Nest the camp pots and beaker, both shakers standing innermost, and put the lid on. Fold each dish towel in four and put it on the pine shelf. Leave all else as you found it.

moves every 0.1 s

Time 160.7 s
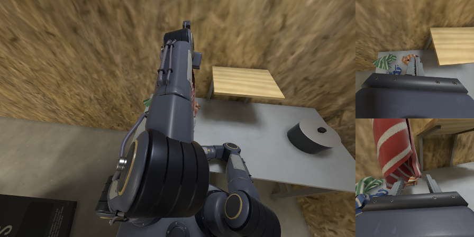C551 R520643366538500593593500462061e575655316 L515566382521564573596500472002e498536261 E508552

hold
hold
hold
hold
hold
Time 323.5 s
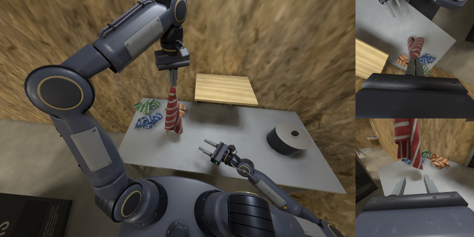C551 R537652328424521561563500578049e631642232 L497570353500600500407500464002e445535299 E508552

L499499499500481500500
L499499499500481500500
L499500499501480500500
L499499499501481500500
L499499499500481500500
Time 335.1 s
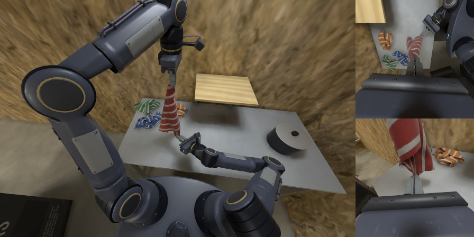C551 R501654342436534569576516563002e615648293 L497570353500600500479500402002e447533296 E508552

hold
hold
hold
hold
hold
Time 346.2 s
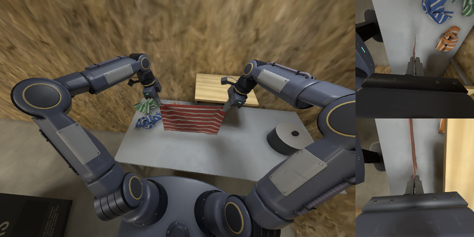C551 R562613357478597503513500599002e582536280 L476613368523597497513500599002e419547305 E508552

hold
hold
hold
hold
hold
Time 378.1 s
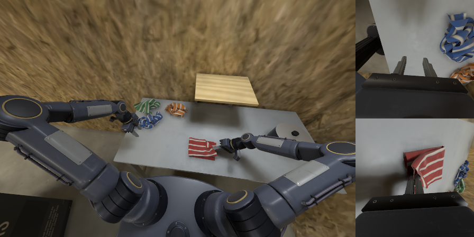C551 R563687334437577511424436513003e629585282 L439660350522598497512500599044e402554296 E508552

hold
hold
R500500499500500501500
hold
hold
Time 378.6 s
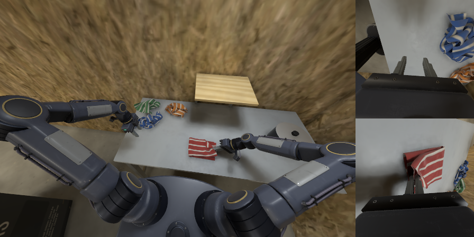C551 R563687334436576511425435513003e629585282 L439660350522598497512500599044e402554296 E508552

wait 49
R501499499500500500507
hold
R502499499500500500513
R503499499
R505497498500500500516
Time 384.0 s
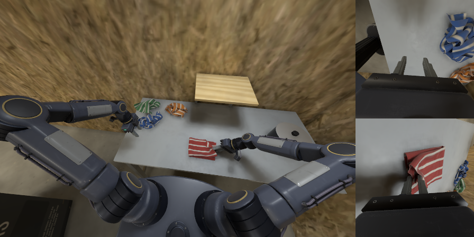C551 R564687334436576511425436514020e629585281 L439660350522598497512500599044e402554296 E508552

R506496498
R508494497500500500503
R509492498
R509489498
R507485498
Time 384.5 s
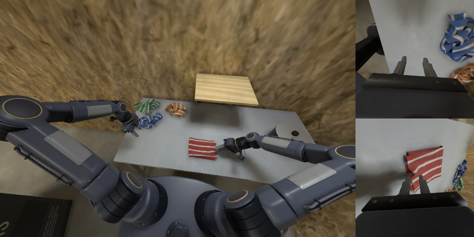C551 R568683333437577511425436514023e630583278 L439660350522598497512500599044e402554296 E508552

R506482498
R505479498
R504482498
R502487498
R501493499
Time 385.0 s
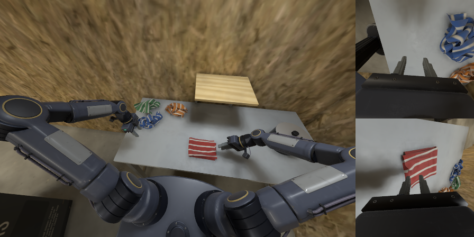C551 R570675333437577511425436514023e628576274 L439660350522598497512500599044e402554296 E508552

hold
hold
R500499499501498499503 L503500498
R500498498502496498506 L508500497500500500503
R500498496504493496500 L517502494501500501500
R500497495505490494504 L526503492
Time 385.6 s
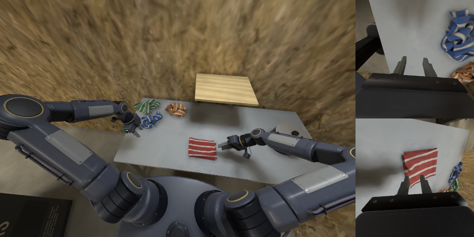C551 R570674333438577510423437510029e628574274 L441660350522598497512500599044e403553297 E508552

R501497494506487492500 L532503491502501501500
R501497494506486491504 L534503491
R501497494506486492500 L534504490502501500500
R501496495506485492504 L535504490
R501496494506485492500e494491501 L535504490501501501500
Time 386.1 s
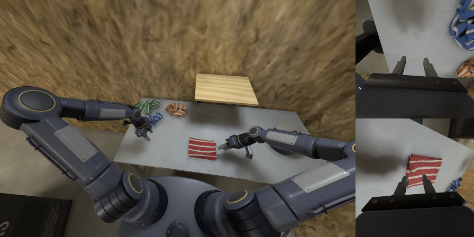C551 R571673330447584505416448485041e624569275 L458662346520598499514498599047e410552302 E508552

R501496495507485491504e494490501 L535504490501501501503
R501496494507485491500 L535504489502501501500
R501496495507485491503 L535504489
R501496495506486492500 L534504490502500501500
R501496495506486492504 L535503490502501501504
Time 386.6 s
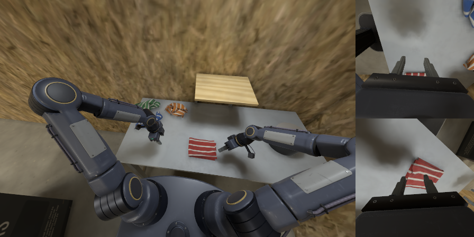C551 R571671328460592503418466455048e620563276 L477665340518598502515496599050e421551311 E508552

R500497495506486492500 L534503490e525502516
R499498495506485492500 L535504490501501501500e527503516
R496501496506484492500 L534505490e529503515
R493504495505484493500 L533505491502501501500e531502514
R490506495505484494500 L530506491e530502513
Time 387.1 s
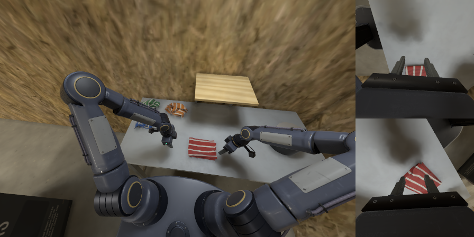C551 R570671326471596504428481433052e616558278 L493667336517599503516494599051e435551319 E508552

R490506496505484495500 L527507492
R489507496505483494500 L525508493
R489507497505484494500 L523509493500500501500
R488507496504484494500 L522509493
R489508496504484494500 L523509492
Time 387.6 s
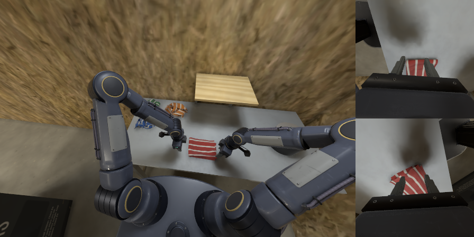C551 R565675324480598505451495413052e611558285 L508672333515599504517494598051e450554324 E508552

R489507496505484494500 L523509493501500500500
R489507497505484495500 L522510493501500501500
R489506497504484495500 L523509493
R490506497504485495500 L523509492
R493504498503490496500 L521508493
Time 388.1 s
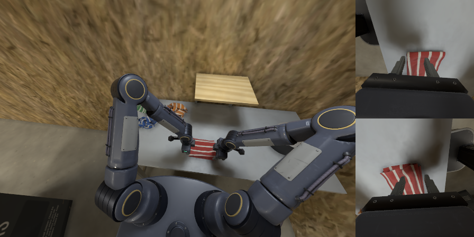C551 R559679323488599508478505403052e604557293 L520677329514599505517493598051e464557327 E508552

R495502498502494498500 L519508493500500500500
R498501498501497499500 L515506495
L509503497
L504501499
hold
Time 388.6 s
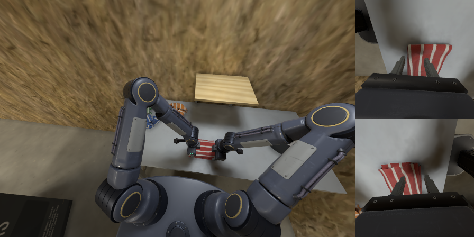C551 R558680322489599509484508402052e603557294 L527680328514599505517493598051e471560327 E508552

hold
hold
R499501500 L499500499
R499503500 L499503499500500501500
R499505499 L499505498
R499505499 L499505498
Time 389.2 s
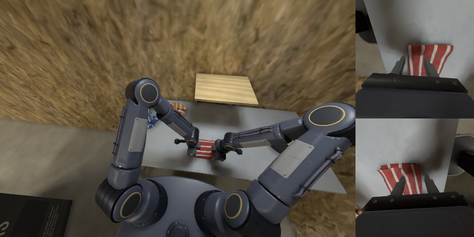C551 R558682322489599509483507402052e602558295 L527682327513599504517493598051e472560328 E508552

R499505499 L498505498
R499505500 L498505499
R499506499e503508505 L499506499501500500500e503505503
R499506499 L499506499e503505503
R499505499 L499506498e504504502
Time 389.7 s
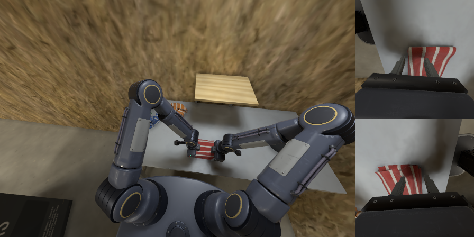C551 R558685322489599509483507402052e603561298 L526685327513599505517493598051e474562329 E508552

R499505500 L499505498
R499505500499500500500 L499505499
R499506500 L499505499
R499506499 L499505499
R499505499 L499505499
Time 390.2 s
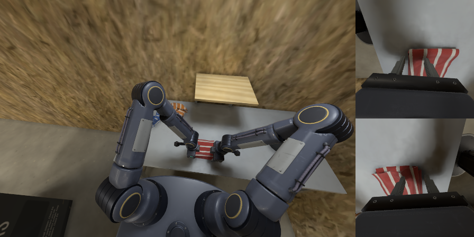C551 R558688323489599508484506402052e603564300 L526688327513599505517493598051e476564329 E508552

R500505499 L499506499
R500505499 L499506499
R499505499 L499506499
R499505499 L499505499
R499505499 L500505499
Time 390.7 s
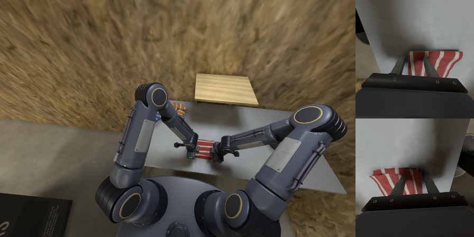C551 R558691323489599508483506402052e603566302 L526691327513599505517493598051e479565329 E508552

R500505499 L500504500
L499503500
R499502499 L499502499
R499500499 L499499499
hold
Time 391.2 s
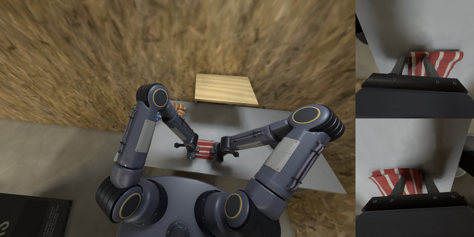C551 R558692323489599509484507402052e603567303 L526692327513599505517493598051e479566330 E508552

hold
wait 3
L499500499
R499500499499500500500 L499501499498500500500
R499501499498500500493 L499501499498500500493
R499501500
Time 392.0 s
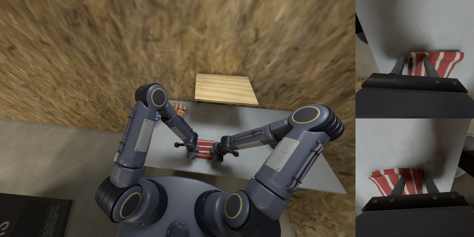C551 R558692323489599507483505402052e603567303 L526692327513599503517494598051e478567331 E508552

hold
hold
hold
R499501498500500500500 L499501499
hold
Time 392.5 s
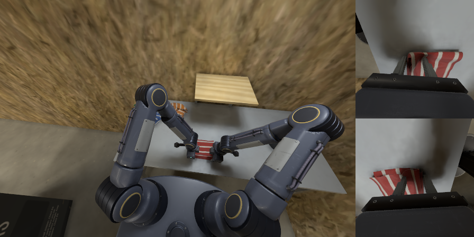C551 R558692323489599508484506402045e603567303 L526692327513599504517494598044e478567331 E508552

L500502499
R499502500500500500490 L500502500500500500493
R500502501500500500490 L500502502
R500501502500500500493 L500501504500500499485
R500501504 L500501505
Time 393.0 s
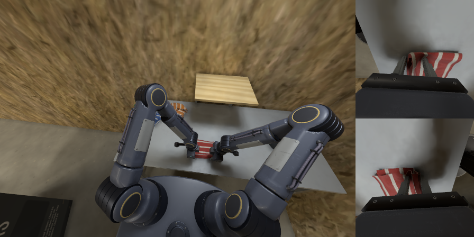C551 R558692324489599508484506402028e603567303 L527692328513599503517494598037e478568331 E508552

R500502504500500500493 L501501505501500500478
R500501503 L500502504501500500500
R500501502501500500492 L500502504501500500490
R500501504 L500501505501500500490
R500501504501500500494 L500502503501500500494
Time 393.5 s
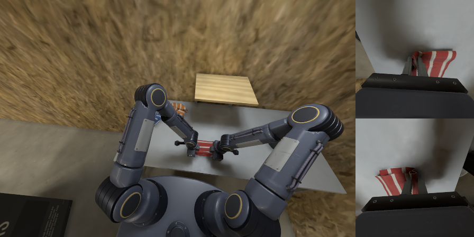C551 R559691326489599509484508402010e603567303 L527692331513599505517492598010e477568331 E508552

R501501505 L500502504
R501501504501501500495 L499502504501500500495
R501501504501501500495 L499502505501499500495
R500501503 L499502503
R500501502500500499500 L499502502500500500500
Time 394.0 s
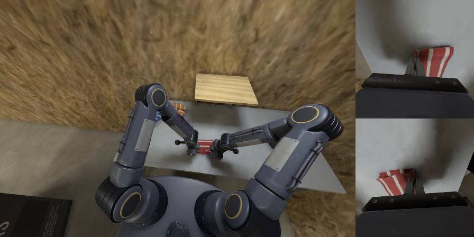C551 R559691328489599511483509402005e603567304 L528692332513599507516491598004e478568331 E508552

R500501501
hold
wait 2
R500500500 L499500501
R500498500 L499498501500499500500
R500494501501499500500 L499494502
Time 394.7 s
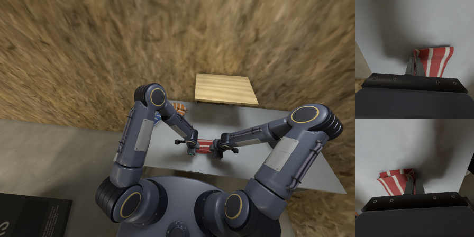C551 R559691329490599511483509402005e602567303 L527691333513599506516491598004e477568331 E508552

R500490502501498500500 L499490502501499500500
R500487502501498500500 L498487503501498500500
R500485502501498500500 L499485503501498500490
R500484503501498500500 L499484504501498500500
R501484505 L500483504502498499500
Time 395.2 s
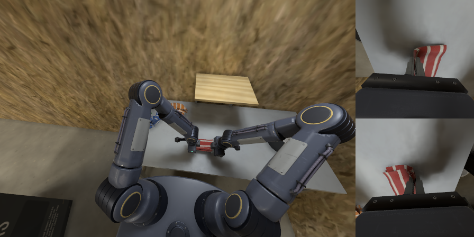C551 R559685330489599512487510401005e603562299 L527685334513599508513490599004e474563329 E508552

R501483507502499499500 L499483506503499499500
R501481508503499499500 L500481508503500500500
R501478509504500499500 L500479510504500500500
R501479510504500499500 L500479510504500500500
R501478511505500499500 L500478510505500500500
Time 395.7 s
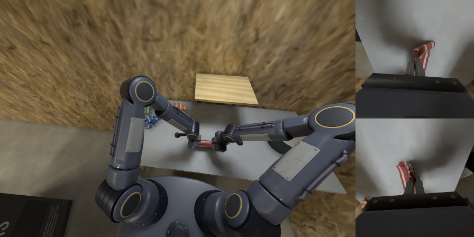C551 R560674335490598518488516402005e603556293 L528674339514598515512484598004e470557326 E508552

R501478511505500499500 L501479511504500499500
R501478510505500500500 L501478511505500499500
R501478510504500500500 L500478511505500499500
R502478510504500499500 L501477510505500500500
R501478510504500499500 L500478510504500500500
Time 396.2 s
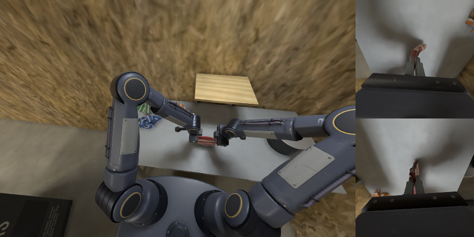C551 R561663341491596525488524404005e602550286 L529663345515596522512476596004e466551322 E508552

R501477509505500499500 L500477508505500500500
R501477507506500499500 L500477507506500499500
R501476506506500499500 L500476506506500499500
R500476505506500499500 L499476506506499499500
R500476505506500499500 L499475505506500499500
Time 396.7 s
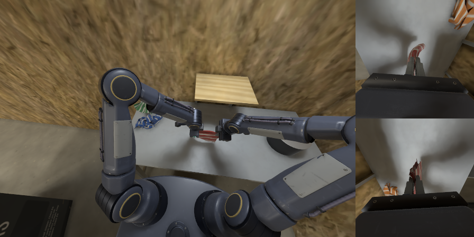C551 R561651345492593535488534407005e600544278 L529651349517593532511466593004e463545316 E508552

R500476505506500499500 L499476505506500500500
R500476505506500499500 L500477505506500500500e493492491
R501478505505500499500 L500479505506500499500
R500485503504500499500 L499485503504500499500
R500490502 L499489501503500500500
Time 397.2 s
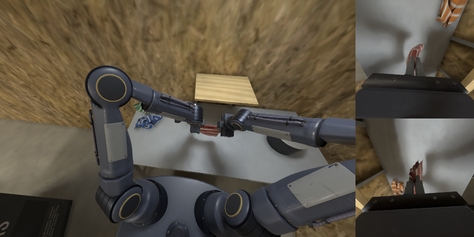C551 R561641347493590542489542410005e597540271 L529641352518590539511458590004e460541311 E508552

R500495500
R500497499501500500500
R500499499 L499499500
hold
hold
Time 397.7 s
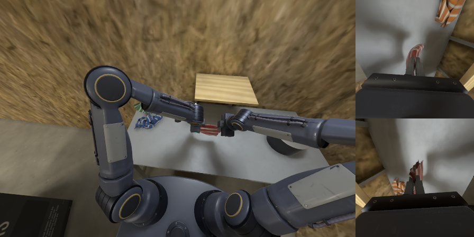C551 R562641348493590543489542410005e597539269 L530641352517590540511458590004e459541310 E508552

hold
hold
hold
R500494500 L499495500501500500500
R500487502502500499500 L499487502502500500500
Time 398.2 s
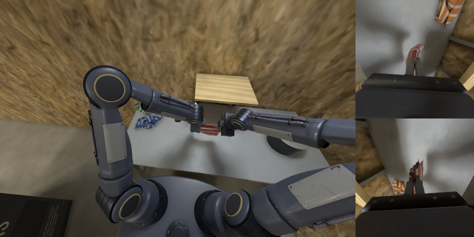C551 R562639348493590543489542410005e597539269 L530639352517590541511457590004e459540310 E508552

R500475505504501499500 L500474505504500499500
R500463508506501499500 L500464508506500499500
R501455511508500499500 L500456511508500499500
R501453512508500498500 L501453511508500499500
R502451513508500498500 L501451512508500499500
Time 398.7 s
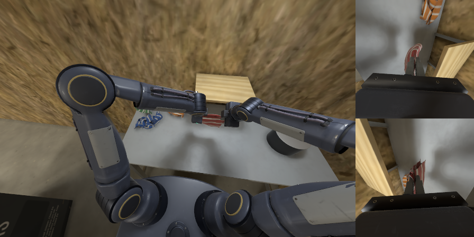C551 R562620353495584553489553416005e593534259 L530620357519584550511447584004e454536303 E508552

R501451512508500499500 L501452512509499499500
R501454512509500499500 L501454512509499499500
R502457512510500499500 L501457512509500499500
R501458514510500498500 L501458514510500499500
R501460514510500498500 L501460514511500499500
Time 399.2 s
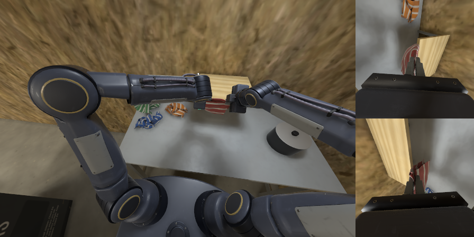C551 R563599359496576565490564424005e588531250 L531599363520576562510436576004e451533297 E508552

R502463515510500498500 L501462515510500498500
R502466516510500499500 L501465516509500498500
R503473523509500499500 L503473523509500499500
R505483529508500499500e514507521 L504483529509500499500
R507492537507500499500 L506491536508500499500
